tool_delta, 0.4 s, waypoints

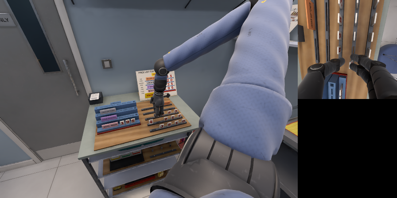R 55 546 646, -4 99 15, 29 15 -94, 14, tips 0 -18 176, 15 18 178, -15 18 178. Base. Head -51 33. Camera 1515, 0 55 83, 100 0 0

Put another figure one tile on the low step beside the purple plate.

R634514516485500500499t500500500i500500500m500500500 B500500500
